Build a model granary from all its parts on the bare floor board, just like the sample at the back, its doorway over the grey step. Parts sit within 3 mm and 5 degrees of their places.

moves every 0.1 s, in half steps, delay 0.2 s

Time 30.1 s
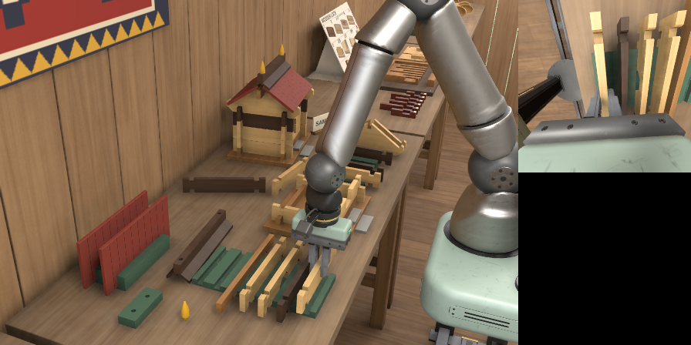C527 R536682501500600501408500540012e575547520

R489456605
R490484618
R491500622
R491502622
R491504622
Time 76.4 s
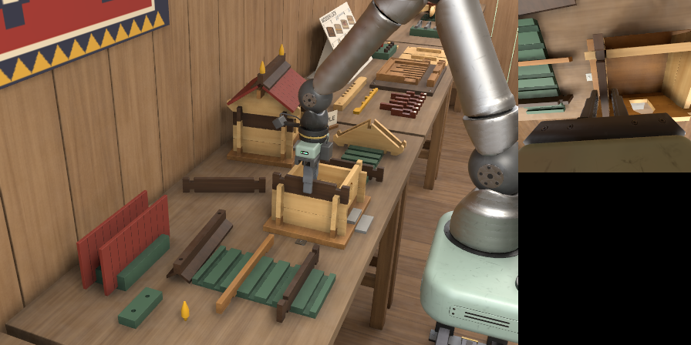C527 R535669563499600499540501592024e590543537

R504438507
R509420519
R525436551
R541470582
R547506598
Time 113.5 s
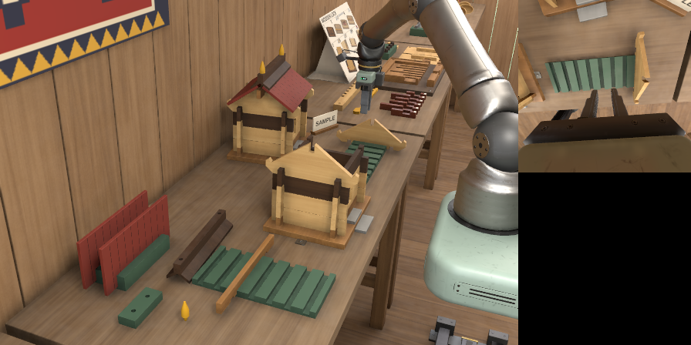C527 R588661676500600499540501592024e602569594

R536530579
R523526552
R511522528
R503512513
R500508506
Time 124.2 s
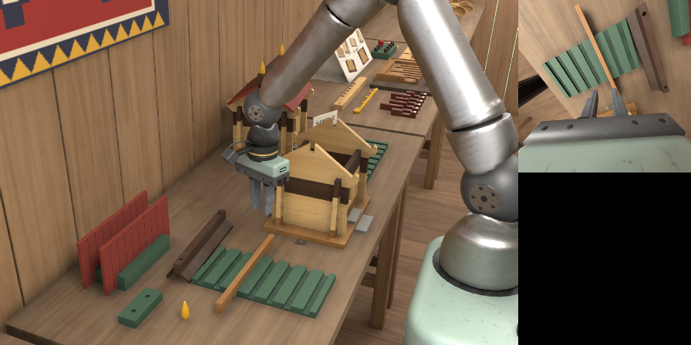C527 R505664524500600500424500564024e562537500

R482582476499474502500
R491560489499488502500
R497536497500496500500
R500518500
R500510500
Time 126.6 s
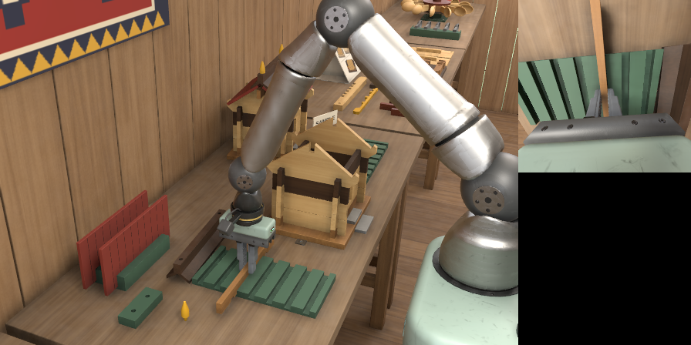C527 R499694516500600500408500540011e541556507

R500432500
R500406500
R500388500
R500380500
R500380500
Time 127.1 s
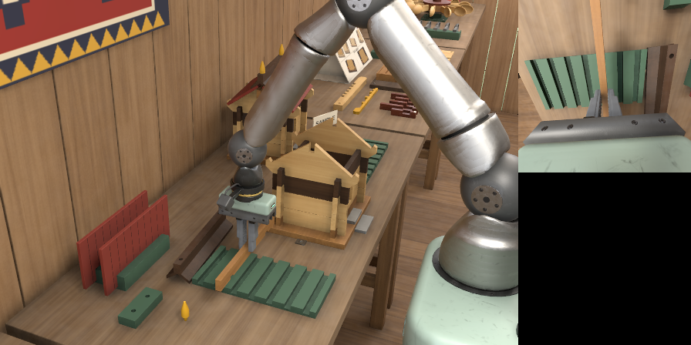C527 R499674516500600500408500540011e553543503

R503380505
R512384518
R523394536
R539418561
R554444582
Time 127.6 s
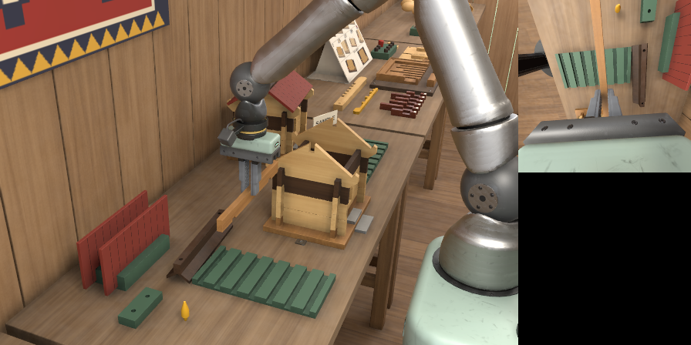C527 R501644519500600500408500540011e568532496

R563466594
R566478599
R567484600
R567484600
R567484600
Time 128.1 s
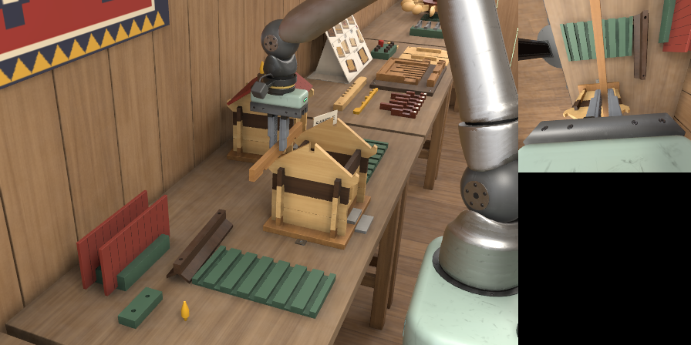C527 R518631545500600499408500540011e581528497

R566484599
R566486599
R566490597
R559502585
R549514570
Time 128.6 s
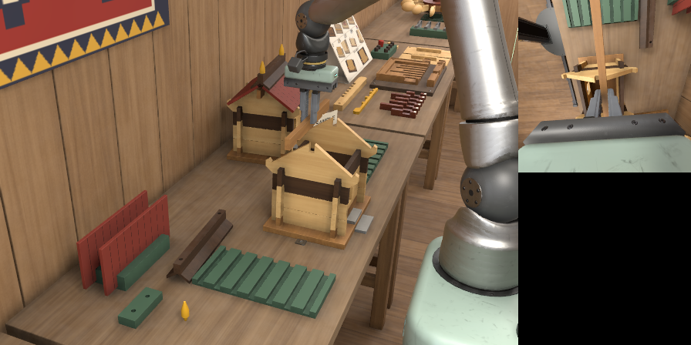C527 R537627573500600499408501540011e586531507

R529522544
R513522520
R503516505
R500510500
hold
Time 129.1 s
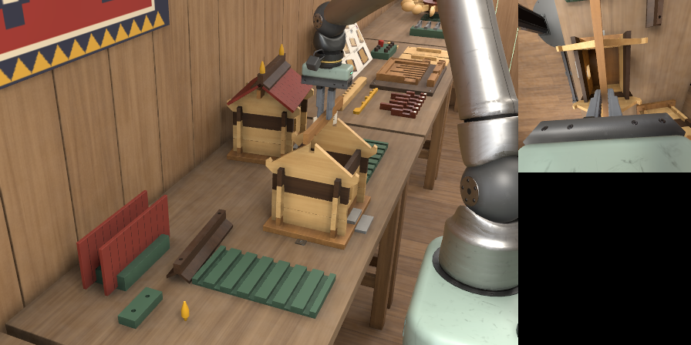C527 R544632584500600500408500540011e587535514

hold
R500500500
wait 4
R500504500
R502510501
R502512501499500502500
R500510500
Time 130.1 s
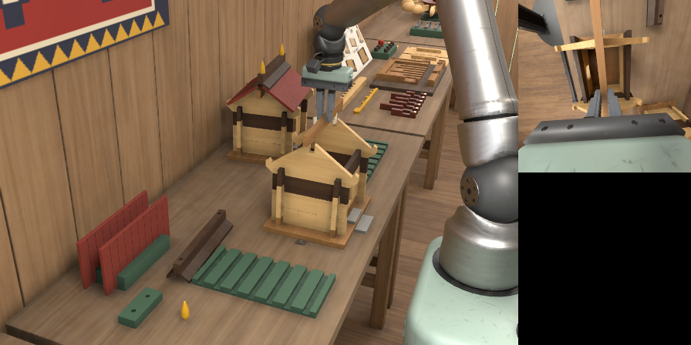C527 R544633584500600500408500540011e586535514

R500510500
R500510500
R500510500
R500510500
R500512500
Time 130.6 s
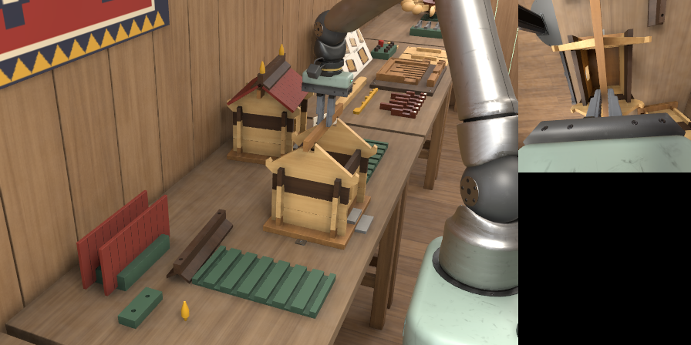C527 R544636584500600500408500540011e586536515

R501512498
R500500500
hold
hold
hold
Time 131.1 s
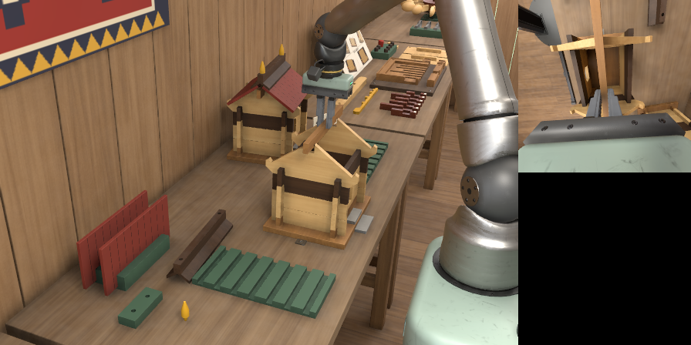C527 R544637584499600500408500540011e586536516

hold
hold
R504498501
R504496501
R502496501
hold
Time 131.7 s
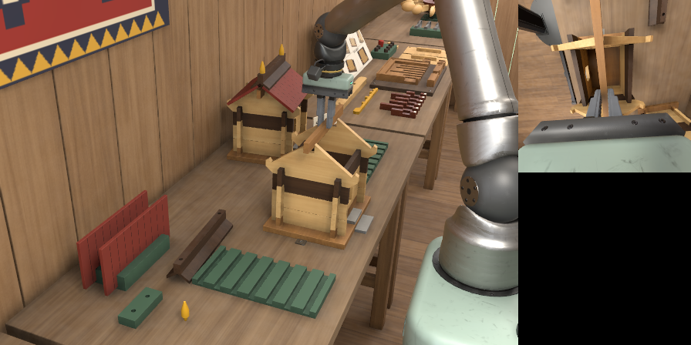C527 R545637584500600500408500540011e586536516

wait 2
R501504498501500498500
R499508498
R499510498
R500510500
R500512500
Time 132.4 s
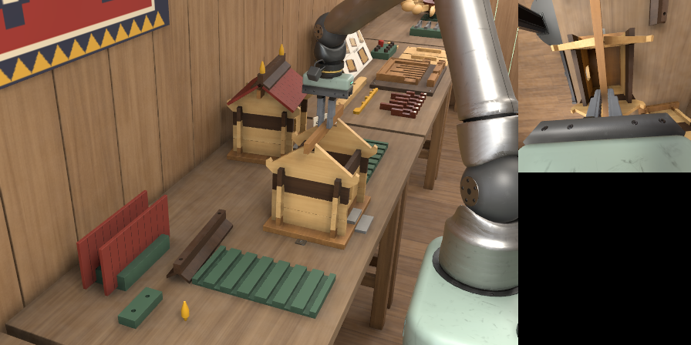C527 R545637584500600500408500540011e586536516

R500512500
R500510500
R500510500
R500510500
R500508500
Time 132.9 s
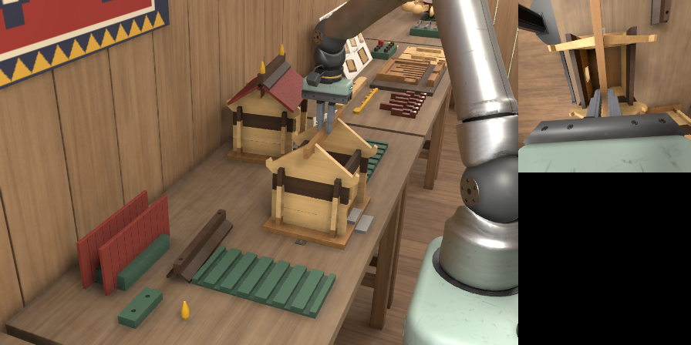C527 R545641583500600500408500540011e586537517

R500504500
R500502500
hold
hold
hold
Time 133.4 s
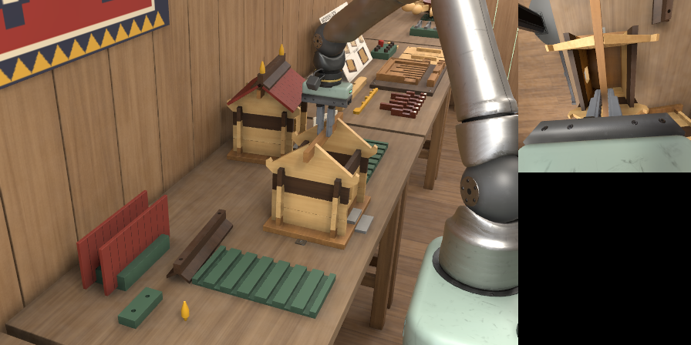C527 R545642583500600500408500540011e585537518

R498500501500500500513
hold
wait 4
R500482500
R495466496
R465458484
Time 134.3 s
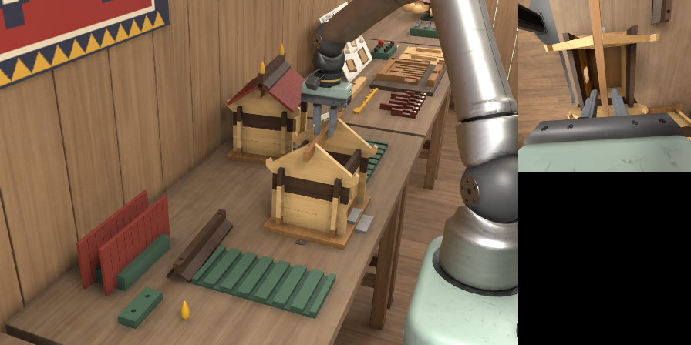C527 R544642584500600500408500540024e585537518

R431464470501500502503
R406488459
R395512454501500504500
R389526452501500504500
R391528453503500505500
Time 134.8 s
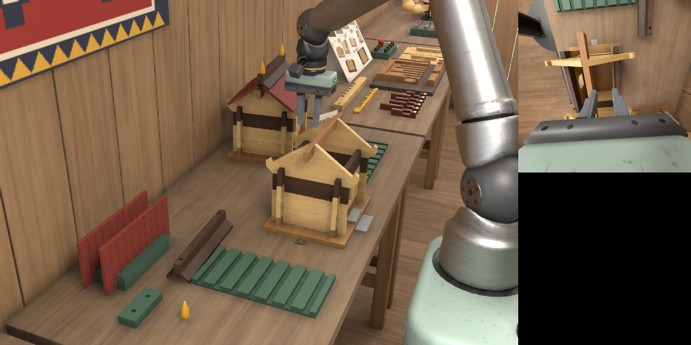C527 R531634578499600501408499540027e582536513

R389528452503500505500
R389530450501500504500
R389530450501500504500
R391530451503500505500
R391530453503500505500
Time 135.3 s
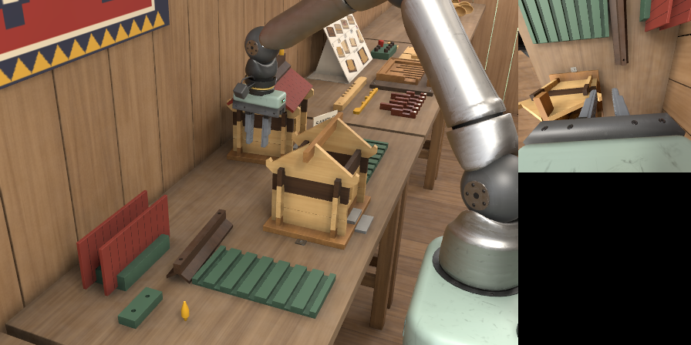C527 R500642564495600502408495540027e567541514

R391530453503500505500
R391530453
R391530453501500504500
R389530450503500505500
R389528450503500505500
